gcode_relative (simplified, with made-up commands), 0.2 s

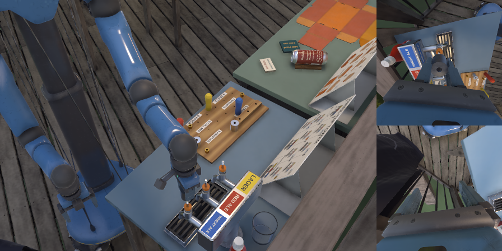R 478 -165 150, 0 0 -100, 0 100 0, 94. L 719 136 336, 0 0 -100, -100 8 0, 36. Base. Camera 1244 -154 1341, -56 33 -76, 54 84 -4

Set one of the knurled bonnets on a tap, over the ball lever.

T2 G91 G1 X-0.5 Y1.1 Z-27.9 A0.0 B0.0 C0.0 S26.6
